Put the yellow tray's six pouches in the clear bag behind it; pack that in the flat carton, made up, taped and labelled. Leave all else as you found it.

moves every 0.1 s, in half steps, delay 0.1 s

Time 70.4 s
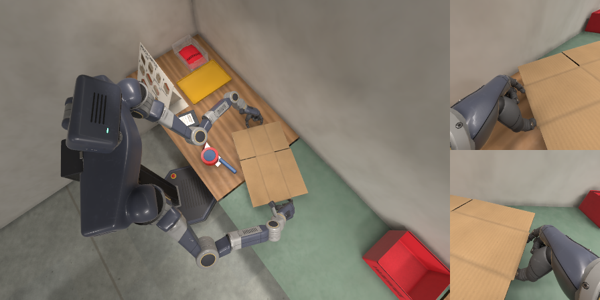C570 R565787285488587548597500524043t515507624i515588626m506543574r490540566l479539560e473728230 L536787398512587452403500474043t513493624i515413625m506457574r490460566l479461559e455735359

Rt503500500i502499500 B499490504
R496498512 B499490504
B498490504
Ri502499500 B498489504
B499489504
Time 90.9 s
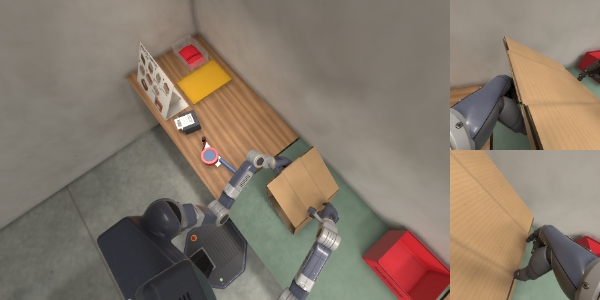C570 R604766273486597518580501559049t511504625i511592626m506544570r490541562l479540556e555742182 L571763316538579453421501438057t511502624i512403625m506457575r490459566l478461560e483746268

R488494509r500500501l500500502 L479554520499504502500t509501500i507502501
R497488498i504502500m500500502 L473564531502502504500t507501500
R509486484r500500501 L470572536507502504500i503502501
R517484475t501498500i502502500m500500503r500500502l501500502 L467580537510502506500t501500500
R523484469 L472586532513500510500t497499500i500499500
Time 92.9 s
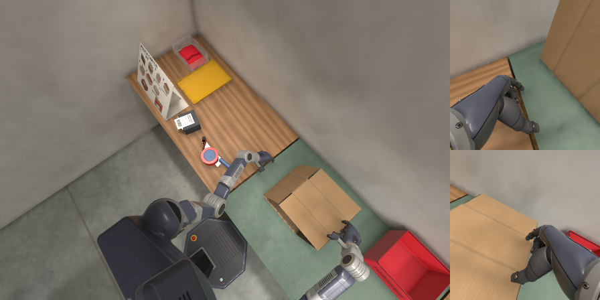C570 R621762251485597519579500562057t515497624i515596626m506544574r491540566l479539560e557740172 L553809340522594472420501440058t515503624i515404625m506457575r490459566l478461560e479747277

hold
L498498499
hold
hold
hold
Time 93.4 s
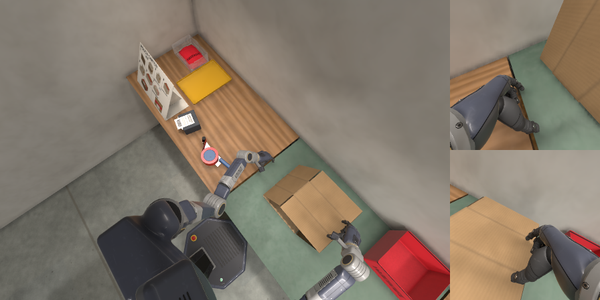C570 R621762251485597519579500562057t515497624i515596626m506544574r491540566l479539560e557740172 L553808340522594472420501440058t515503624i515404625m506457575r490459566l478461560e479747277

hold
hold
R495484465498490487500 L460480502520516502500
R489472431499478474500 L426460501538532506500
R476480426500472468500 L435460481544540507500
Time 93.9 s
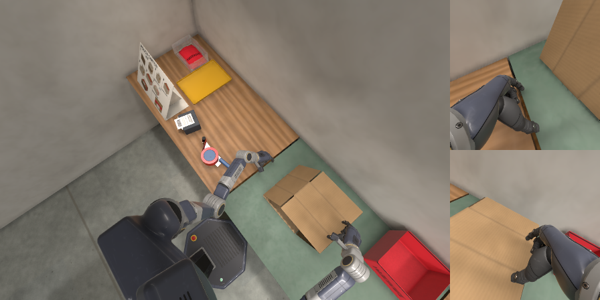C570 R621760249488598518577497564057t515497624i515596626m506544574r491540566l479539560e556741171 L550807341520595477417504444058t515503624i515404625m506457575r490459566l478461560e476748275

R466498434499470465500 L464466463547542506500
R460512445498468464500 L481472452547542506500
R456520452499466462500 L486476448547542506500
R455524453499466462500 L487476446545542505500
R455524451497466461500 L487474446545542505500
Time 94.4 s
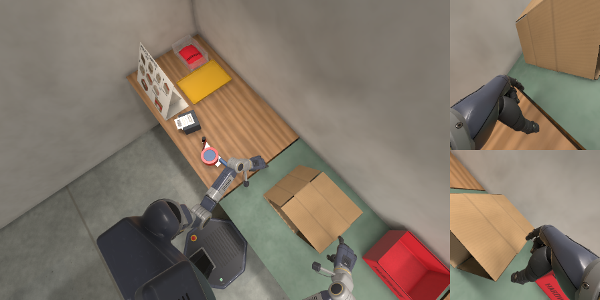C570 R613760231516597519550476583057t515497624i515596626m506544574r491540566l479539560e534751163 L539798333512598516402514485058t515503624i515404625m506457575r490459566l478461560e459755263

R453524450498466460500 L485474445547542506500
R455524451500466461500 L483476446547542506500
R454524455497464461500 L483476449545542505500
R456526461497464461500 L485478450545542505500
R454526471499466462500 L486478448547540506500
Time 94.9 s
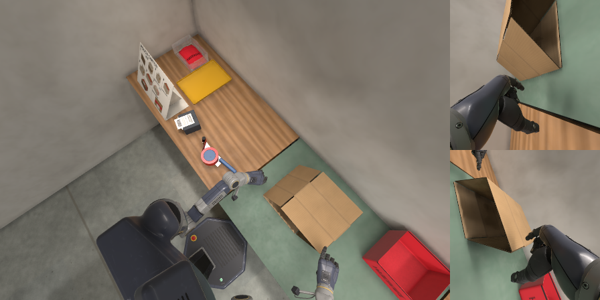C570 R601766218545585528510465593057t515497624i515596626m506544574r491540566l479539560e508756175 L536790319521583551405505530058t515503624i515404625m506457575r490459566l478461560e442756255

R451526481499466462500 L483478449547540506500
R446526494497466461500 L482478451546542508500
R439528509498466464500e466488547 L485482450547542506500e443486502
R436528527497468466500e464484546 L490486453545540505500e444484509
R435528541498468464500e462482538 L495490453544540504500e453484510
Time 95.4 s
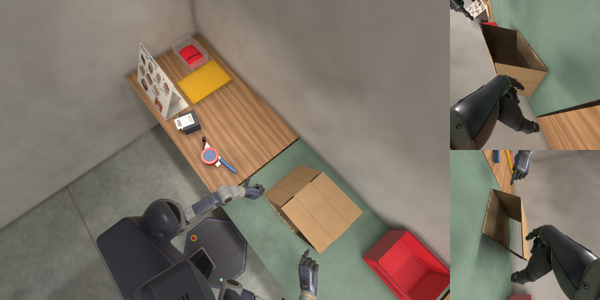C570 R588773216562565544468470590057t515497624i515596626m506544574r491540566l479539560e496753190 L533783306542556572424478561058t515503624i515404625m506457575r490459566l478461560e425752252

R435528548498466464500e462482529 L500492444536532505500
R441524547498468467500 L508498431526522503500
R463514527499480481500 L522506422517514503500
R487506506499494495500 L532514417511510502500
L540520415509508501500
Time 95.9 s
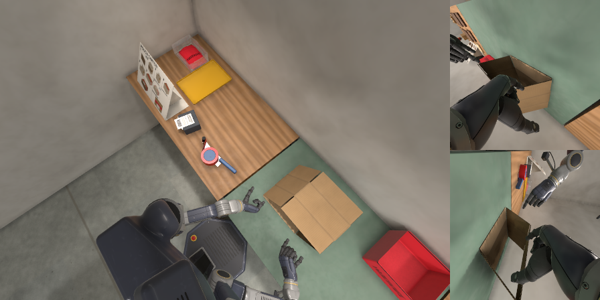C570 R573778228565546560439486578057t515497624i515596626m506544574r491540566l479539560e487749197 L535782289559536572443455569058t515503624i515404625m506457575r490459566l478461560e417749254

L540522419509508501500
L524512451
L505504484
hold
hold
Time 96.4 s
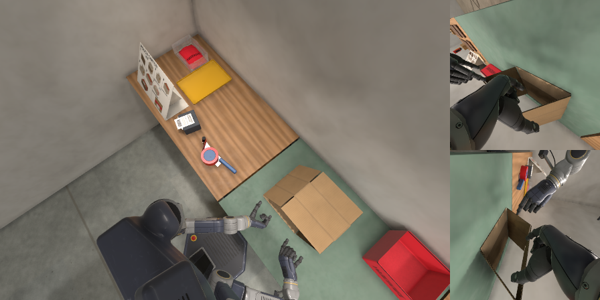C570 R573779227565547560439486578057t515497624i515596626m506544574r491540566l479539560e487749197 L543786273563532571447451569058t515503624i515404625m506457575r490459566l478461560e422751253

L498498499
hold
Lt500501500i500498500
Lt500509498i501489496m499495511r500501505l501501501
Lt497520493i503480491m498475533r498491529l501500516
Lt498527487i505472485m498435538r495457547l497479540
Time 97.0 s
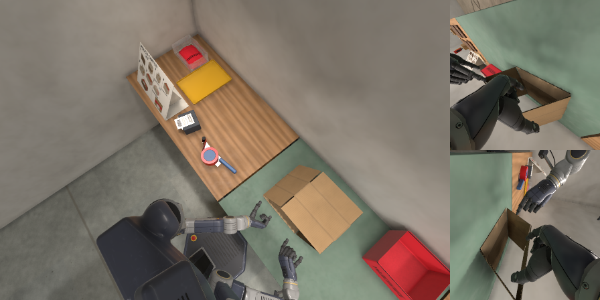C570 R573779228565547560439486578057t515497624i515596626m506544574r491540566l479539560e487749197 L543786273563532571447451569062t515505624i515400625m506456577r490460567l478461560e422751253

Lt500524485i505481489m499422522r494423537l490439539
Lt500514489i503486490m500441502r496423511l489416508
Lt502506494r502450492l491436486
Lt501503497m500489495r504483493l499473483
Lt501501498r503491495l502493493
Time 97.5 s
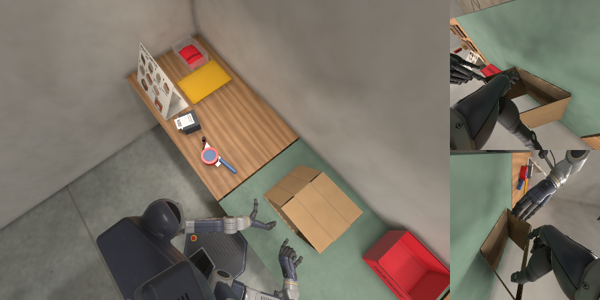C570 R573779228565547560439486578057t515497624i515596626m506544574r491540566l479539560e487749197 L543786273563532571447451569096t514535608i521372608m504376611r485378609l468383593e422751254

Rt500499500i500502499
Rt500491499i501511496m499504513r499499505l500499501 Ll500495493
Rt499480494i503523490m498525534r498509529l500499514
Rt499473486i505524487m497565538r495543547l497519539
Rt501476484i504521486m499579520r496581535l492561539
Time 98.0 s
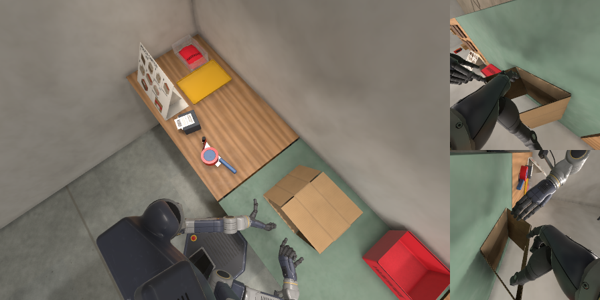C570 R573779228565547560439486578074t515488623i516607622m505548590r490539575l479538563e487749197 L543786273563532571447451569096t515536606i521370607m504370608r488369604l470377586e422751253

Rt500485488i503513490m500559502r499580510l490582512
Rt501494493l491564489
Rt500498497m500510495r502520491l499529483
Rl501508492
R500500500t500507507i500492507m500497504r500496504l503497503 L502500501t500494506i500509507m500508507r500508507l502506506
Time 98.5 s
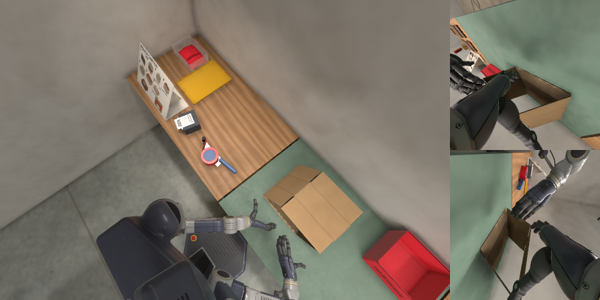C570 R573779228565547560439486578096t515464606i521629607m504627610r487628606l468619590e487749197 L543786273563532571447451569096t515536606i521370607m504370608r488369604l470377586e422751253

R503502502t500511509i500489509m500490508r500490508 L505502503502500501500t500490509i500504503m500503502r500506506l501502503
R505502503t500511509i500488510m500488510r500488510l502489510 L508504507t500491506i500505503m500503501r500506505l500501502
R504502505t500509506i500488509m500488509r500488509l501488509 L508506507502500501500t500499501i500505504m500505504r500505504l500505505
R502504504t500506504i500488508m500488508r500488508l500489508 L508506507502500501500t500496503i500510508m500511509r500512508l500512509
R502504504i500486507m500487506r500487506l500490506 L508504507502500501500t500494505i500510508r500513508l501511509
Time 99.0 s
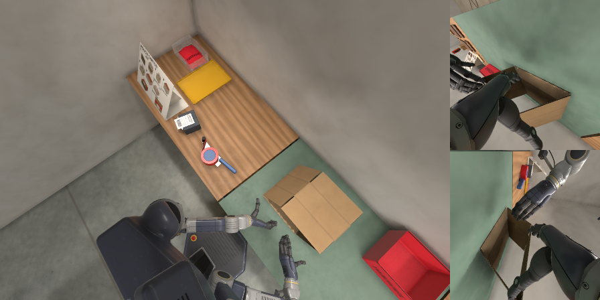C570 R574779228565547560439486578096t515475616i521617618m504617619r488618615l472611598e488749196 L545787275563532571447450569096t515528613i521377612m504375612r488376611l471382591e424752254

R504502505t500504502i500484505m500487504r500487504l500491506 L509504505503500502500t500492505i500512508m500512508r500513508l501511507
R504502505t500505502i500486502m500488501r500488502 L509506505t500493504i500513507m500512507r500512505l500511506
R505504503t500508504i500489500m500488500r500488500 L508506507502500501500t500495503i500513506m500512505r500511503l500510505
R504504505t500508504i500490500m500488500r500488500l500497501 L508504507502500501500t500493504i500513503m500512502r500511501l500511504
Rt500510504i500488500m500487500r500488500l501492503 L514508515t500493503i500510501m500512500r500512500l500513502
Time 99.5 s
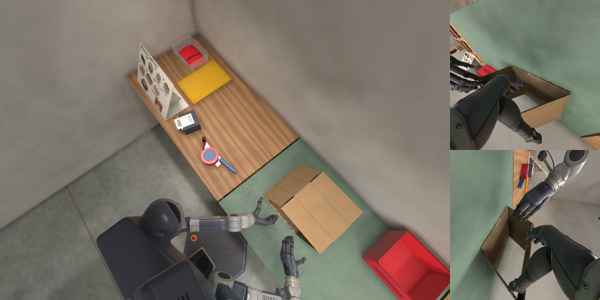C570 R576781230565547560439486578096t515484621i521594625m504597625r488598622l472598606e489750195 L547788277562531572448448568096t515519620i521395624m504393625r488396622l473405607e427753255

Rt500511502i500487500m500488500r500488500 L528514532t500487504i500511500m500512500r500511500l499513501
Rt500509501i500489500m500488500r500488500l500488503 L536518542500500500500t500487502i501510499m500512500r500511500
Rt500511500i500495500m500489500r500488500l500485501 L535518543t500489501i501511500m500512500r500512500l500503499
Rt500512500i500495500m500495500r500495500 L529514538t500487500i500511500m500512500r500512500l500504500
Rt500512500i500496500m500496500r500496500l500496500 L522510529t500488500i500512500m500512500r500512500l500505500
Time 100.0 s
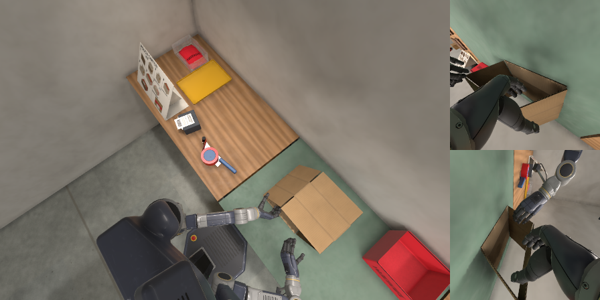C570 R576781230565547560439486578064t515499624i521578625m504579625r488579622l472583609e489750195 L555793286562531572448447567075t515502624i521413625m504412625r488414622l472422609e436755257

Rt500512500l500499500 L513506517t500488500i500512500m500512500r500512500l500505500
Rt500512500l500499500 L506502506t500488500i500511500m500512500r500505500l500505500
Rt500504500i500497500m500498500 Lt500488500i500505500m500505500r500505500
Rt501515498i500491498m500495499 Lt500489500i500504500m500504500r500503500
Rt500502500i500499500m500499500 L497500498t500496500i500506500m500505500r500505500l500505500
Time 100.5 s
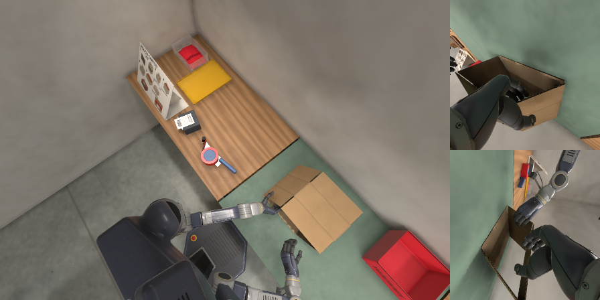C570 R576781230565547560439486578042t515516625i521574625m504574625r488575622l472577609e489750195 L559794290562531572448447567040t515484624i521430626m504430625r488428622l472429609e440756258

Rt500502500i500503500m500501500 Lt500496500r500505500l500505500
Lt500495500i500506500m500505500r500505500l500505500
Li500506500m500505500r500505500l500505500
Lt500495500i500506500m500505500r500505500l500506500
Lt500495500i500506500m500505500r499505500l500506500
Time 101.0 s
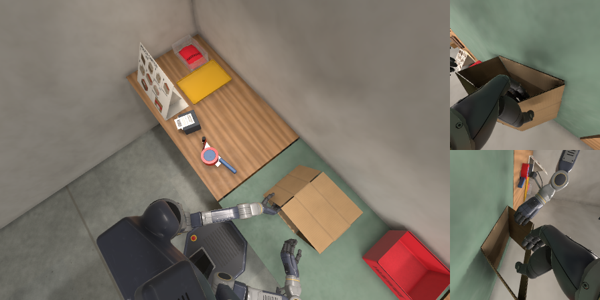C570 R576781230565547560439486578038t515520624i521574625m504574625r488575622l472577609e489750195 L559794290562531572448447567024t515475624i521437626m504436625r488436622l472435609e440756258

Lt500495500i500506500m500505500r499505500l501506500
Lt500494500i500506500m500505500r500506500l501506500
Lt500495500i500506500m500505500r500506500l500506500
Lt500494500i500505500m500505500r500506500
Lt500494500m500505500r500505500
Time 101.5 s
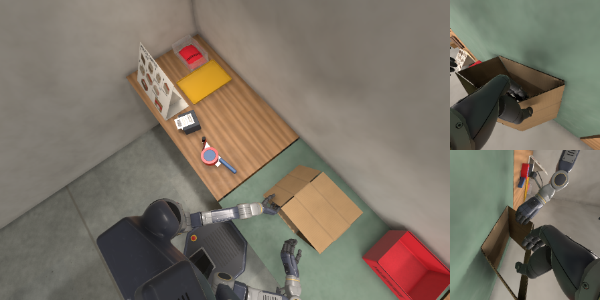C570 R576781230565547560439486578039t515520624i521574625m504574625r488575622l472577609e489750195 L559794290562531572448447567008t515468625i521446626m504444626r487444622l472445609e440756258

Lt500494500m500504500
Lt500497499i500503499m500501499r500503499l501501500
Lt502481493i499512495m500504497r501503498l501504500
Lt504467484i498520491m500508495r501505498
Lt506459476i497524488m500510494r501505498
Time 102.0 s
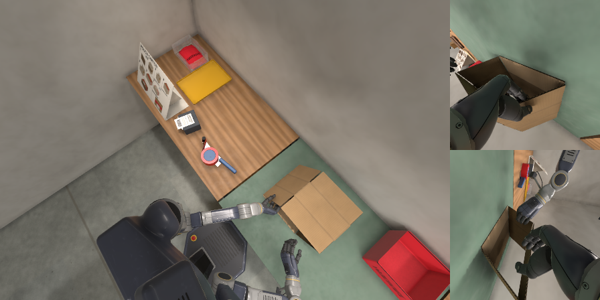C570 R576781230565547560439486578039t515520624i521574625m504574625r488575622l472577609e489750195 L559795290562531572448447567000t515464625i521450625m504448625r487449622l472448610e440756258

Lt506459476m501509495l501503499
Lt506458476i497523488m501509496r501505498
Lt506459476i497524487
hold
L497498501
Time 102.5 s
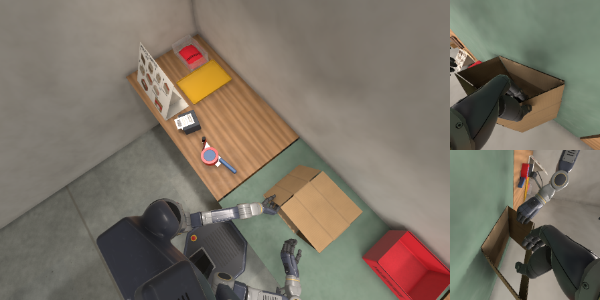C570 R576781230565547560439486578039t515520624i521574625m504574625r488575622l472577609e489750195 L559794290562531572448447567000t515463624i521451625m503450624r488450621l472450609e440756258

hold
hold
L498500499
hold
L495498501493500496500
L491494508487500490500m502510495
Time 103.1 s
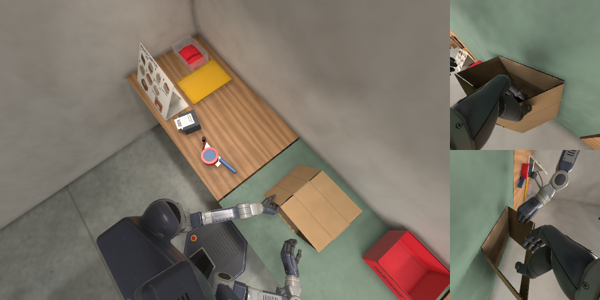C570 R576781230565547560439486578039t515520624i521574625m504574625r488575622l472577609e489750195 L559794290562532572448448568000t515462624i522450625m503450625r488450621l472451609e440756258

L488490514485500487500
L487490515481500485500
L486492517478500482500
L483492520476500481500
R500500500 L480494523473500479500
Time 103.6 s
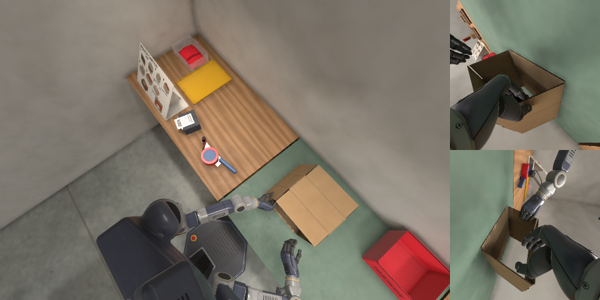C570 R576781230565547560439486578039t515520624i521574625m504574625r488575622l472577609e489750195 L556792294567535566443468575000t515462624i522451625m503450625r488450621l472451609e436755256

L481494524473500479500
L488496516483498486500
hold
L498502499498500499500
hold
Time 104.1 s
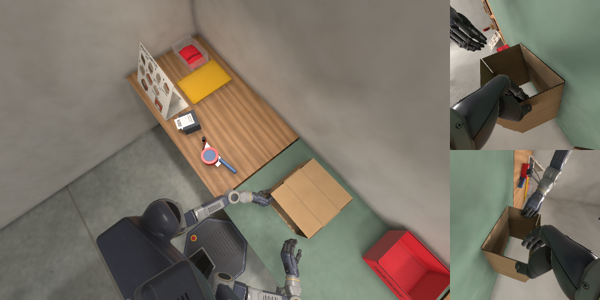C570 R576781230565547560439486578039t515520624i521574625m504574625r488575622l472577609e489750194 L553791298571536561439487578000t515462624i522451625m503450625r488451621l472451609e434755254

hold
R516514523499498497500
R537528547498498496500t500501500r500499500l500499500
R544532548i500499500m500499500
R543532541498500499500t500502500i500497500m500497500r500497500l500497500
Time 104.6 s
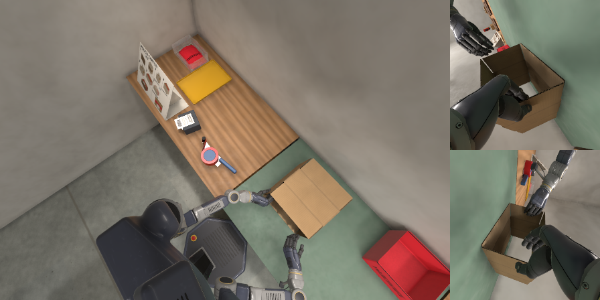C570 R582785237565547560438488577038t515520624i521574625m504574625r488575622l472576609e492752190 L553791298571536561439487579000t515462624i522451625m503450625r488451621l472451609e434755254

R537528535t500506499m500499500
R531524530t500503500m500498500r500497500l500497500
R525518524t500506499i500497500r500496500l500497500
R518512517t501517496i500490498m500495499l500497500
R508506507t500502500i500499500m500499500 Lm502510494r500503499l500502499
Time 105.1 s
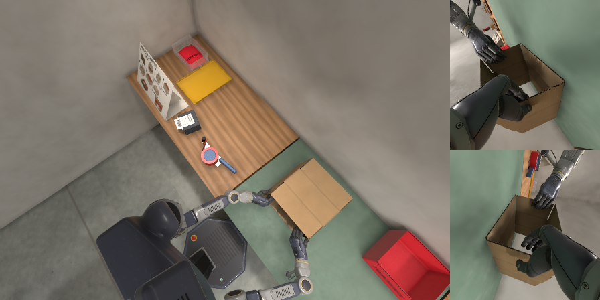C570 R591792246565547560438488577029t515526624i521570625m504571625r488570622l472572609e504756178 L553791298571536561439487579000t515462624i522451625m503450625r488451621l472451609e434755254

R502502501t501512497i500494498m500496499
Rt499491502i500503501m500500501
Rt499497502i500499501m500497501r500496500l500496500 Lt505459477m503511494
Rt499492502i500500501m500497501r500495500l500495500
Ri500497501m500495500r500495500l500495500
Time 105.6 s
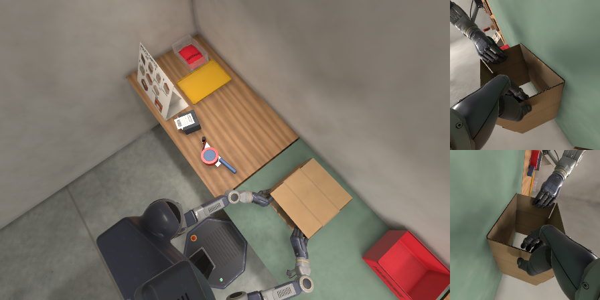C570 R592792246565547560438488577023t515529624i521566625m504567625r488567622l472569609e506756176 L553791298571536561439487578000t515462624i521451625m505451624r487451622l472452609e434755254

Ri500496500m500495500r500495500l500495500 Lt505459476m498507496l501501500
Ri500496500m500495500r500495500l500495500 Lm497506497
Ri500494500m500495500r500495500l500495500
Ri500495500m500495500r500495500l500495500 Lm501509494r501504498l502502499
Ri500495500m500495500r500495500l501495500
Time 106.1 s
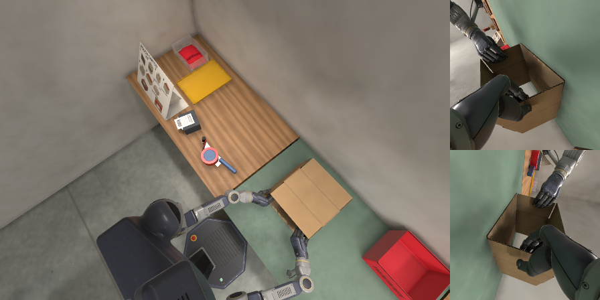C570 R592792246565547560438488577018t515526624i521560626m504560625r488559622l472561609e506756176 L553791298571536561439487578000t515462624i522450625m504450625r487451622l472451609e434755254

Ri500494500m500495500r500495500l501495500
Ri500495500m500495500r500495500l500495500 Lm499508496l501502499
Ri500494500m500495500r500496500l500496500 Lm498507497
Rt501512498i500495498m500497499
Rt500505500i500497499m500497499 Lm499508496
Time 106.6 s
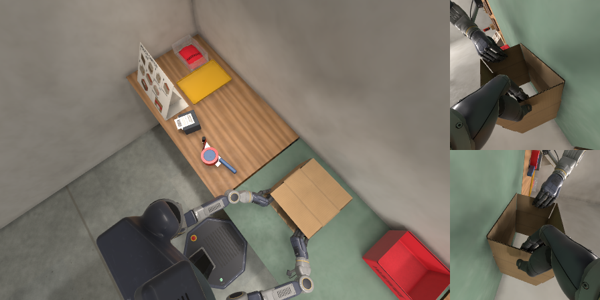C570 R592792246565547560438488577010t515527624i521552626m504552626r488552622l472554609e506756176 L553791298571536561439487578000t515462624i522450625m505450625r488451622l473451609e434755254

Rt500506501m500499500 Lm500509495
Rt500502500i500499500r500497500l500497500
Rt502520493i499489496m500495498r500499500l500499500
Rt504535483i498481491m500490495r500496500l500496500
Rt505539478i498478488m501488493r501494497
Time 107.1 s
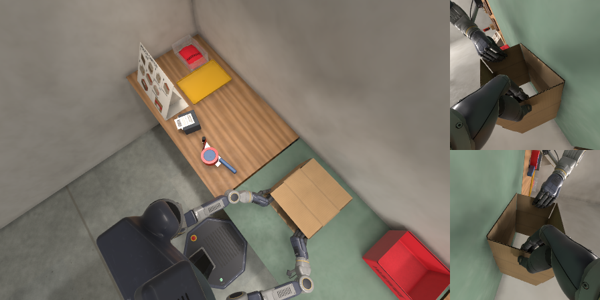C570 R592792246565547560438488577000t515535624i521549625m504550625r488550622l472552609e506756176 L553791298571536561439487578000t515462624i522450625m504450625r488451621l472451609e434755254

Rt505537480r501493496
Rt505538480i497477488m503488494r501492496l501498499
R498498499r501494497l501498499
Rt505538479
hold
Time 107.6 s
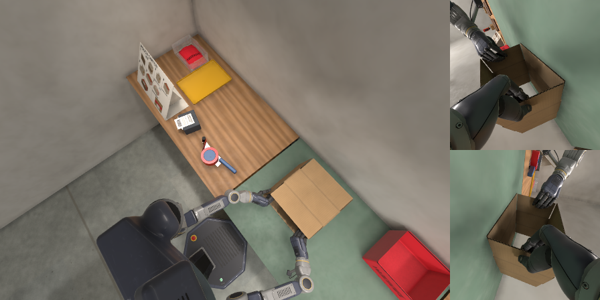C570 R592792246565547560437489577000t515536624i521548625m503548625r487549622l472549609e506756176 L553791298571536561440487579000t515462624i522450625m504450625r488451622l472451609e434755254

R498496499 L498496499497500501500
R496478500495500504500 L494478503490500501500
R493456500489500507500 L489458507484498504500
R490444501483502509500 L485446505482498508500
R488440497482502511500 L486440501481500510500
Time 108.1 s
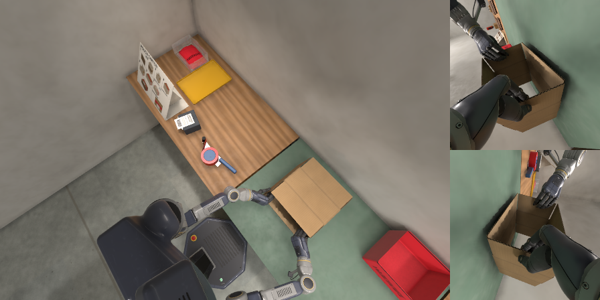C570 R591786246563553557438491578000t515536623i521548625m503548625r488549622l472549609e505756176 L551785299569544558440491579000t515462624i522451625m504450625r488450622l472451609e434755254

R486436496481500512500 L485434498480498511500
R484432495479498516500 L485430498478498515500
R480426491478498517500e565496452 L480426495474498517500
R477422489476500521500i497477487m503488492e585490445 L476424490473496519500
R475422483475500523500e605478447 L475422488474496522500
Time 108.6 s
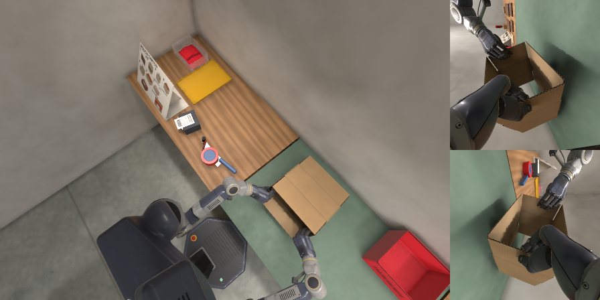C570 R586768245553572544437499578000t515536623i521548625m503548625r488549622l472549609e514756169 L546767297561564546440499580000t515462624i522451625m504450625r488450622l472451609e440756255

R475422483474498524500 L473422487471496522500
R476428481472496525500 L474426485470496524500
R477432484472496525500 L477432484470494524500
R479440485472496525500 L478440487470492524500
R479446485472494525500 L477448489470492524500
